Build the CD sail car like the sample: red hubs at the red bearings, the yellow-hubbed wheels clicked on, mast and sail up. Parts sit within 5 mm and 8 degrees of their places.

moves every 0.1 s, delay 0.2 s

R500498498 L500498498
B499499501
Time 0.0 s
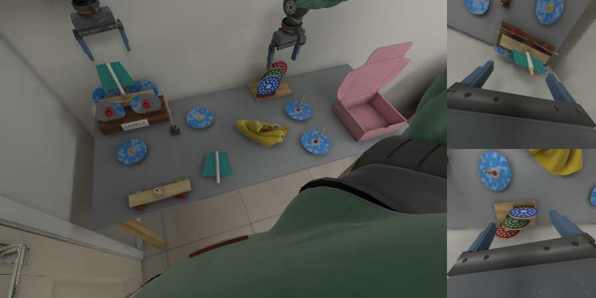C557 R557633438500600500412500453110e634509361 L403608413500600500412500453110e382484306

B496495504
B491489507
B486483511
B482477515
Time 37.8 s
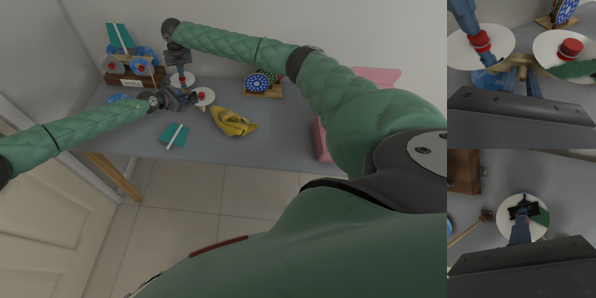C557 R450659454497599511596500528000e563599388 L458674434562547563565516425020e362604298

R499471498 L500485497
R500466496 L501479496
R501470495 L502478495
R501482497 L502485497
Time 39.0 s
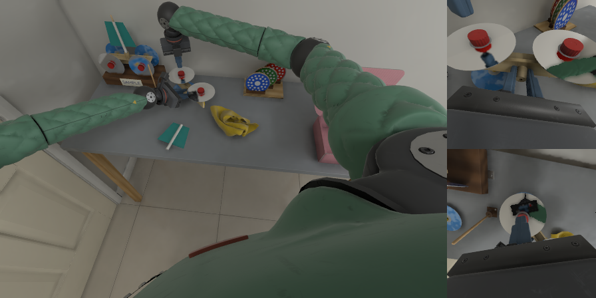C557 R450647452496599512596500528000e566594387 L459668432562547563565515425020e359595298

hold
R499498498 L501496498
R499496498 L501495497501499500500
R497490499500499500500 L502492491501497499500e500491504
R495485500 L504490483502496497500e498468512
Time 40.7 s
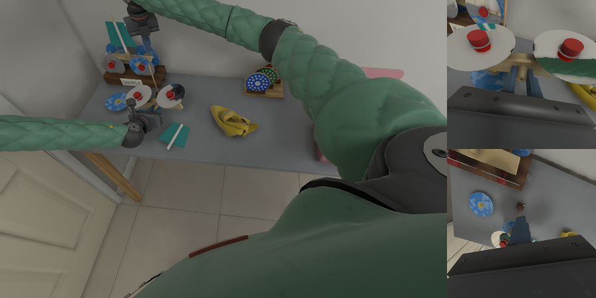C557 R417627450493599509589502546000e537583391 L425660402507537592600495494020e342563289

R449513484500495500500 L429503510493471503500e498513495
R449516483500495499500 L428505513493472505500e505507505
R450519482501495499500 L429504517494472506500e513502516
R453522483501496499500 L433504520494473507500
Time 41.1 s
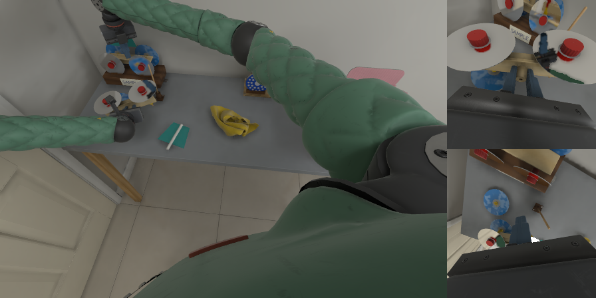C557 R395633443493599508585501553000e516583386 L395663405468546583594501535020e339564286

R455523483500496500500 L437503521494474507500
R459522484500497500500 L446502519495478507500
R466520486501497500500 L457501516496483507500
R479513490501498500500 L475501510498490505500
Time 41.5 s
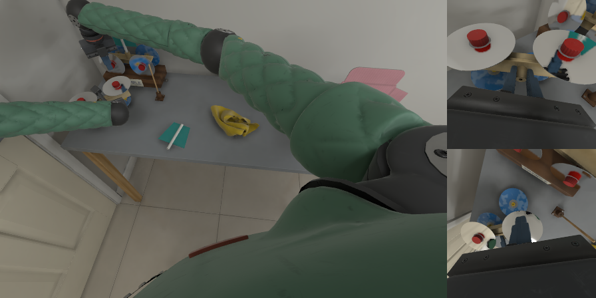C557 R376643437494600507582500558000e496584378 L369666412438549562575513565020e345565292

R493505495 L492500505
R500500498 L501499502
L502498502
L501498501
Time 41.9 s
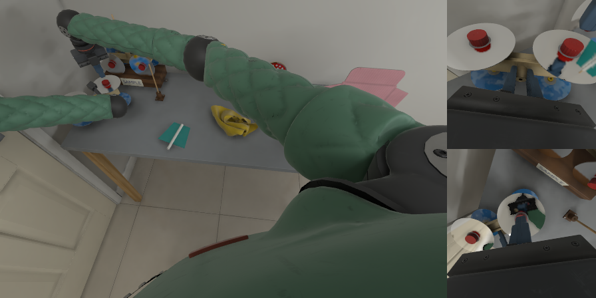C557 R371648434495600508581500559000e489585374 L363667415431547555568517571020e348567295

hold
hold
hold
hold
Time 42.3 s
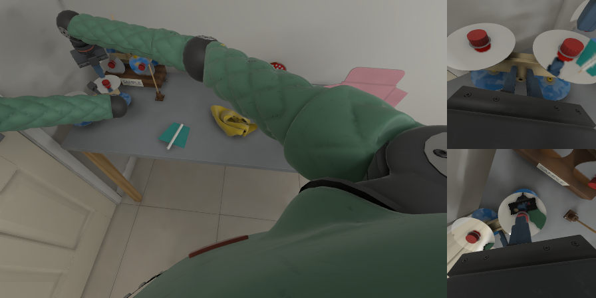C557 R370648434494600508581500559000e489585374 L362667415431547555568517571020e348567295

L503497500
L503497501
hold
hold
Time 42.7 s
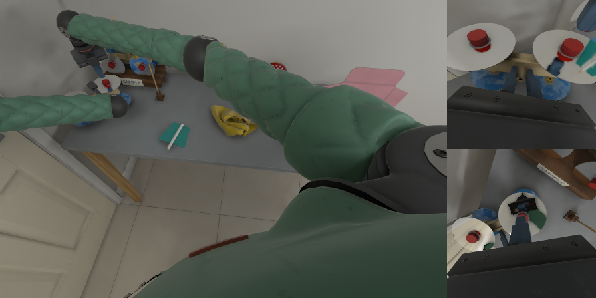C557 R370648434494600508581500559000e489585374 L363667415431547555568517571020e348567295

L502498499
hold
R502498499 L502499500
R502499499 L502502501
R502501500 L503503502
R502502500 L503504502
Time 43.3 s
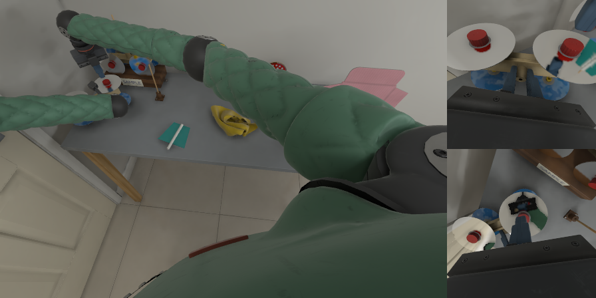C557 R370648434494600508581500559000e489585374 L363668416431547555568517571020e348568296

R503503500 L502505501e510509508
R503503501 L501506499
R503504501 L500505500
R503505500 L499504501
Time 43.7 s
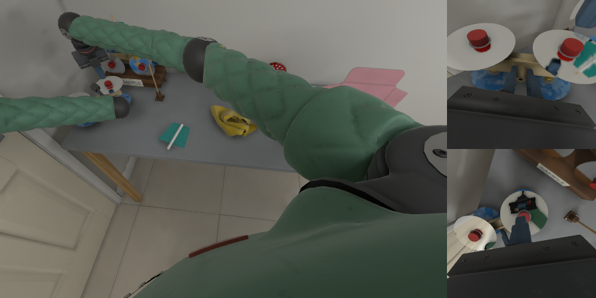C557 R370650435494600508581500559000e489586373 L363671416431547555568517571020e350569297

R503505500 L500501502
R502504501 L502500502
R502503501 L504500501
R502503500 L505500499
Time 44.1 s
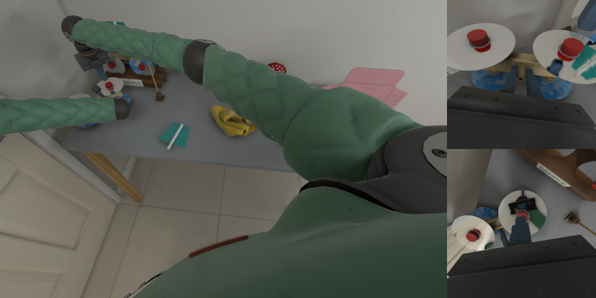C557 R371653436494600508581500559000e488587373 L363672417431547555568517571020e351571297

R503501500 L503500497
R503500499 L500501496
R503501500 L499501497
R502504499 L500500500
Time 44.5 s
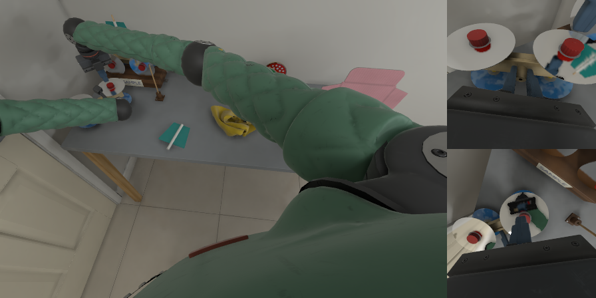C557 R371654436494600508581500559000e488588372 L364673417431547555568517571020e351571297

R502508499 L501500501
R502511499
R502513499
R501513498
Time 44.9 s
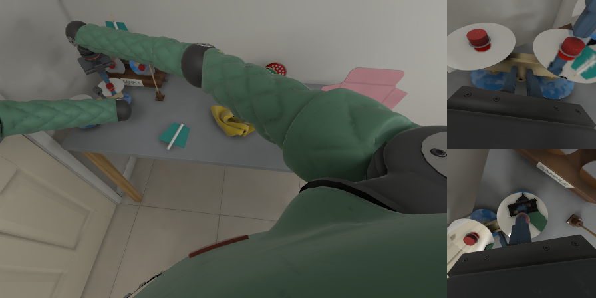C557 R371658436495600508581500559000e487589371 L363674417431547555568517571020e351572298

R502517498
R502523498
R502524499
R502523499
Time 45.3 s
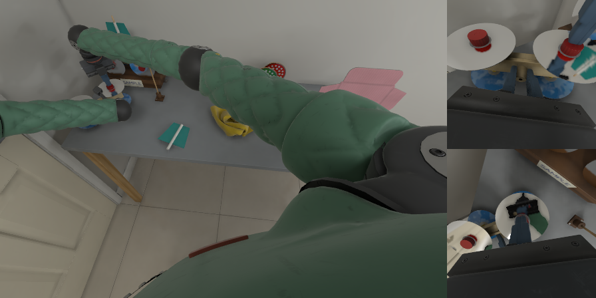C557 R370660438494599509580500559000e484590371 L362674418431547555568517571020e351573299

R502513499
R502499499
R502486499e495492501 L501494500
R501473498 L501487499
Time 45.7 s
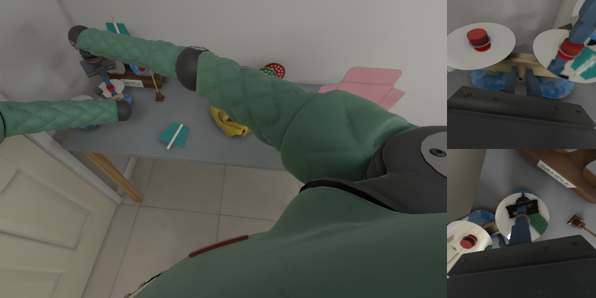C557 R370659438495600508580499559000e483589371 L362675418431547555568517571020e351573299

R503465498 L502481498
R504468495 L503478497
R503479497 L502483498
hold
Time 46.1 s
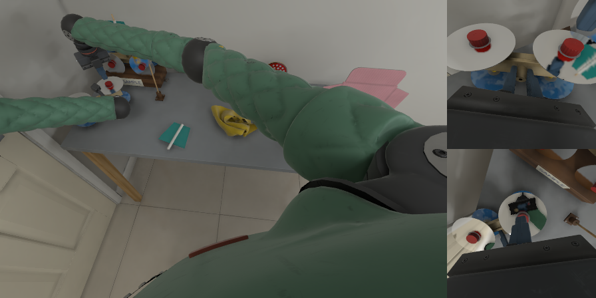C557 R371649436494599508581500559000e490585374 L363669417431547555568517571020e350568296

hold
hold
hold
hold
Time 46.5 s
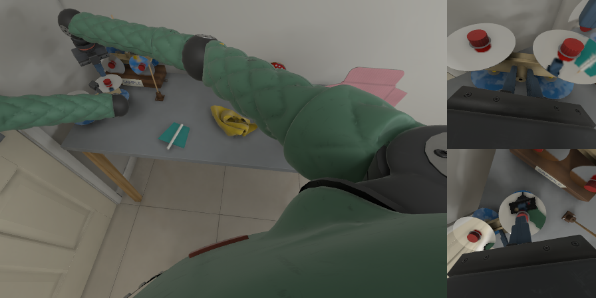C557 R371647436494600508581500559000e488584374 L363668417431547555568517571020e349568297

hold
R503497498
hold
L501498499
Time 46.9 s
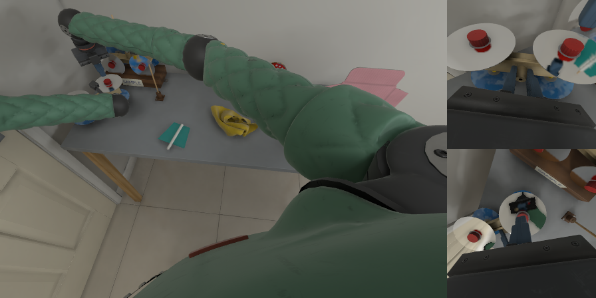C557 R371647436494600508581500559000e489584374 L363668417431547555568517571020e349568296

hold
hold
L502498499
hold
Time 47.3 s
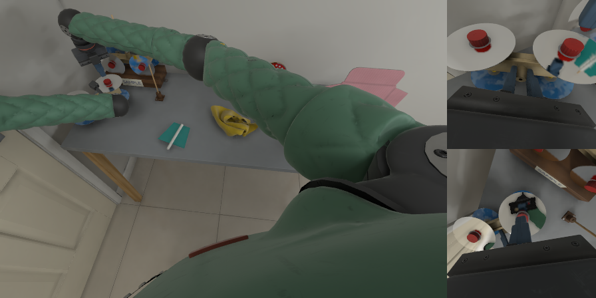C557 R371647436494600508581500559000e489585374 L363668417431547555568517571020e349568296

R502497499
R502496499 L501496499
R505489499500501500500 L501493499
R512473499500505501500 L501488500
R522461499499509502500 L502483499502497497500e501498501
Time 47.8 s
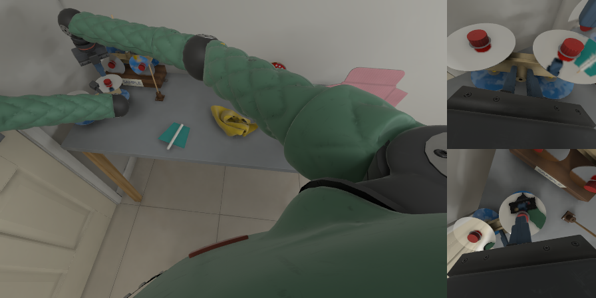C557 R371647436494600508581500559000e490584375 L363667417431547555568517571020e349567296

R536458501498511502500 L504478498507492488500e497499497
R544464502497512501500 L507476498510488481500
R545473504496511500500 L508477498512485477500
R540484504496509499500e520498509 L510481498512484477500
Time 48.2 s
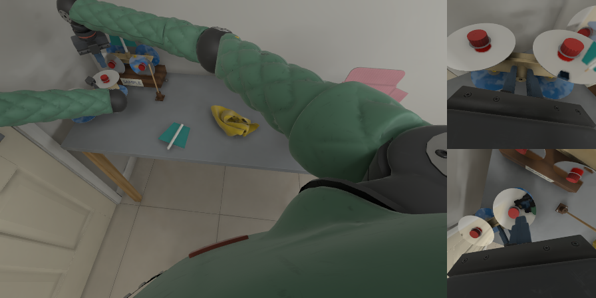C557 R382632436493599508587502549000e506582383 L364661416433551553564505577020e346565293

R538490505496508498500 L510482498512483477500
R537493505496507498500 L513483499512483477500
R535496504496505498500 L514485499512482478500
R535497504497505498500 L517486499512481478500e503515500
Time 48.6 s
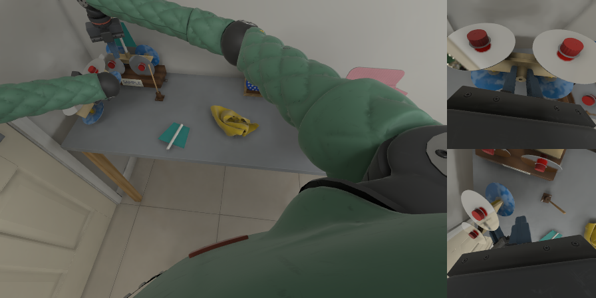C557 R397626439496600503593503536000e519582387 L368653416440564548541473587020e341568287

R531498504497505498500 L519488499511481479500
R530499504497504498500 L520488500511481479500
R525500503497503499500 L521490500511480479500
R520501502498503499536 L522493500510480480500
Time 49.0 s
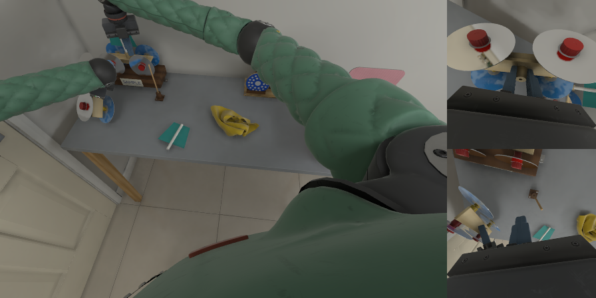C557 R411626441498600499596502530000e529584389 L374648416450574545503450587020e340574285

R517502502 L524494501510480479500
R512501501499501499500 L526496501510479479500e512522507
R507501500499501499500 L528498501509479480500
L530500502509479480500
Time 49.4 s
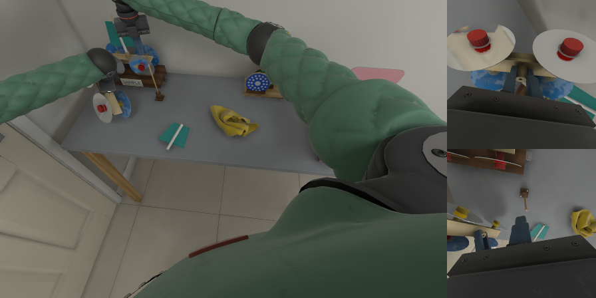C557 R419627442500600497596501526015e534585390 L384646417461581543463443573020e342582284

R501500499 L532503502508479480500
R500500498 L534505502508478479500
R501501498 L535507502508478479500
L537510503507478479500
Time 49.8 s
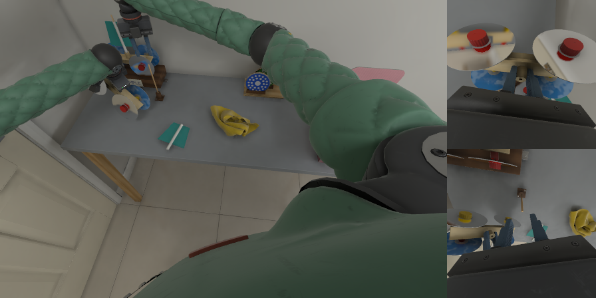C557 R420627442500600496597501526036e534585390 L396646418472586543427452549020e347592286

R500500499 L539512504507478479500e524532507
R500500499 L540515504506479479500
R500501499 L542519504506479479500
R500501499 L538522503504481481500
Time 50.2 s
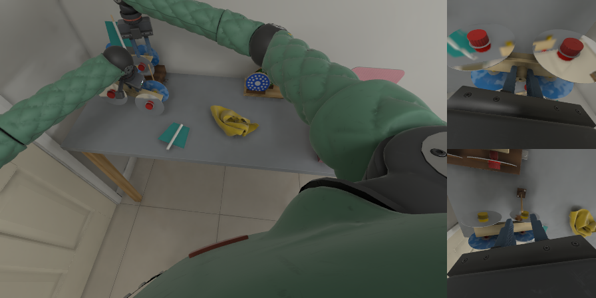C557 R420628442500600496597501526036e534586390 L412652420485588545405475518020e355606287

R500501498 L529522502503486486500
R500501498 L517519501502492492500
R500501498 L508516499
L502510499501499499500
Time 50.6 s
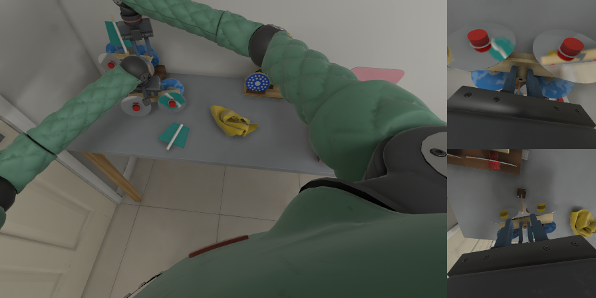C557 R419630442500600496597501526036e534586389 L425661422496588547400498493020e364618286

hold
hold
hold
L500498499
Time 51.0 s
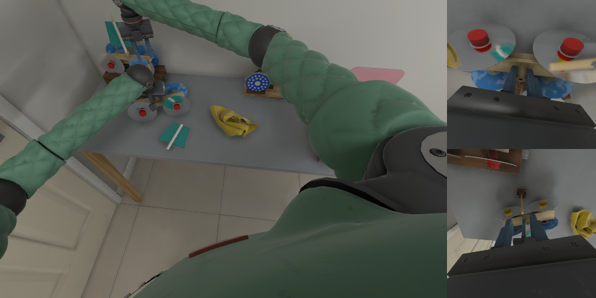C557 R420630442500600496597501526036e534586389 L427666422496588548400500491020e365620286

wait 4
L498498498
hold
hold
L500498499
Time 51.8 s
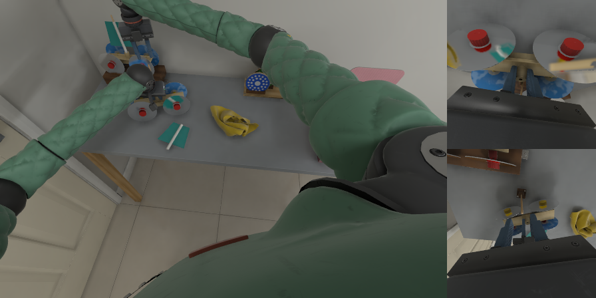C557 R419630442500600496597501526036e534586389 L426666422496588548400500491020e365620286

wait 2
R500503499500500500497 L500498499500500500504
R500509500500500500492 L500498498500500500508
R500519500
R500525501500500500494 L500498499500500500510
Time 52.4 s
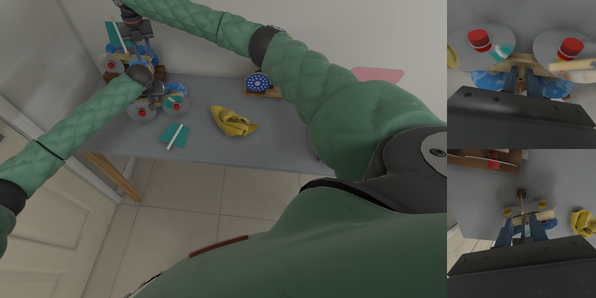C557 R420631443500600496597501526034e534587389 L426666422496588547400500491020e365620286

R500530501
R500528501 L500499499
R500523499500500500500e487508495
R500518499e487505496
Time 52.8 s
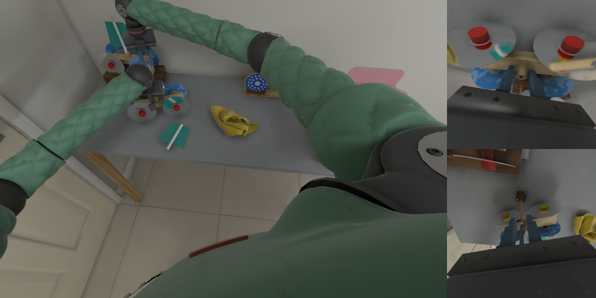C557 R420643444500600495597501526022e533592387 L426666422496588547400500491030e365620286

R500510498
R500505498
R500502498 L500498499500500500494
hold
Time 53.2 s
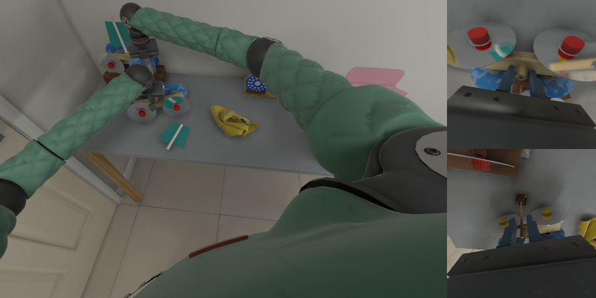C557 R420650444501600495597501526022e533594387 L426666422496588547400500491030e365620286

hold
R500497499500500500478 L500498498500500500511
Le502498504
hold
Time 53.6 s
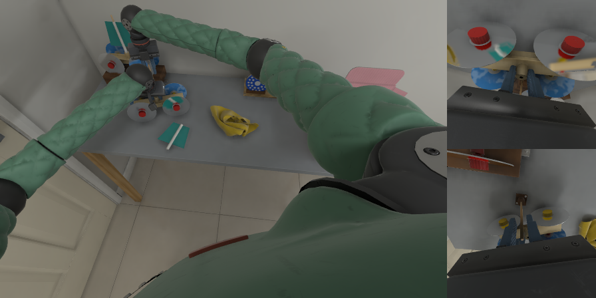C557 R420650444500600495597501526022e533594387 L426666422496588547400500491024e365620286

hold
L500499499
hold
hold
hold
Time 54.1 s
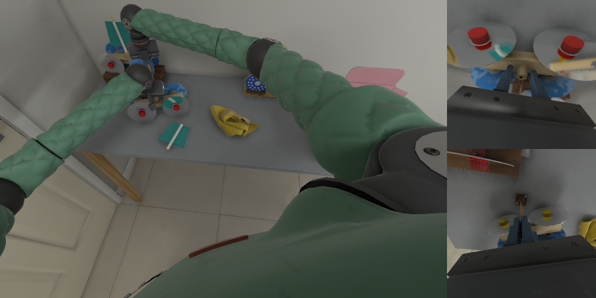C557 R420650444500600495597501526005e533594387 L426666422496588547400500491035e364619286

R500497498 L500497498
R500492498 L500494496
R500475498 L500483488
R500457498 L501471480
R501445497500501500500 L502464473500501499500
R503444496501503501500 L504465468498503499500e485489493
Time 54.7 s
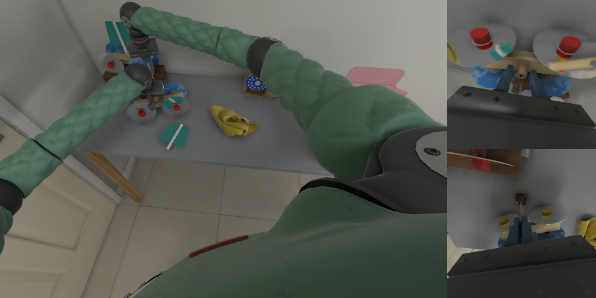C557 R420644443500600495597501526005e534590388 L426661419496588547400500492035e361618284

R505452494501504501500 L509476455491508499500e485488493
R507465492501504501500 L515491445484514499500e488491493
R506474488500504501500 L520509440479518500500e494496496
R506480485500504500500 L523520439476519502500e500499501
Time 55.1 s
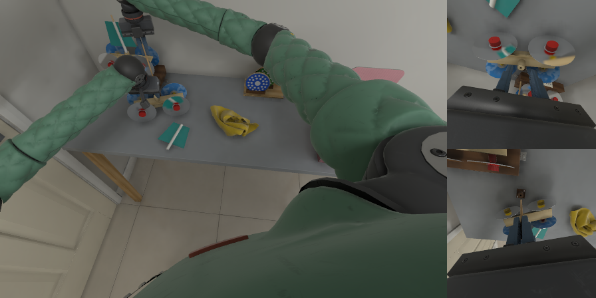C557 R421624442499600497598502522005e537584391 L429650404500591541400501499035e354614280

R505484483499504498500 L524527443477517504500e507503506
R504484483498504498500 L523529447478515505500e511505509
R503489486498503498500 L518525461484511505500
R502494490 L512520474490507504500
